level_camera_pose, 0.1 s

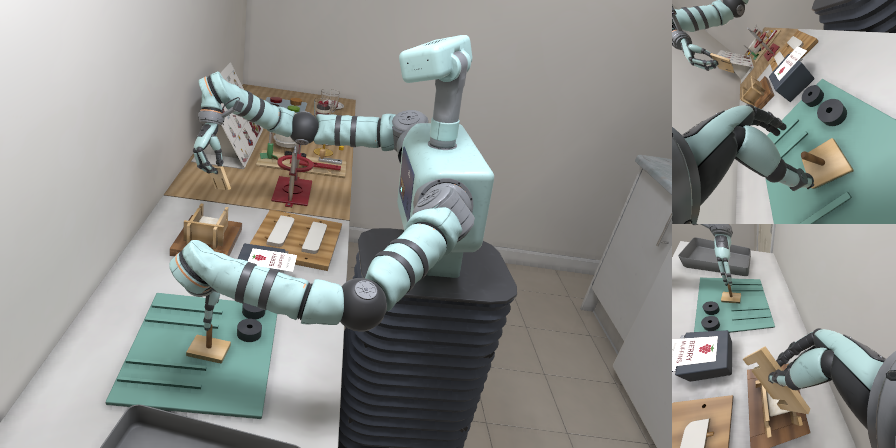R -226 612 1319, 47 88 -11, -65 26 -71, 2, tips 14 32 105, 18 47 104, 1 45 102. L -159 733 902, -1 100 2, 3 2 -100, 71, tips 13 2 104, 17 -81 106, 3 -81 105. Base. Camera 1710, 6 48 87, 99 -13 0
R443653580547588489435526429002t500500500i500500500m500500500 L460683476499600502503502400071t500500500i500500500m500500500 B500500500

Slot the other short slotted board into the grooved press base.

R443656582541591495444521420001t501525489i498487494m503490494 L460685475500600501503501400070
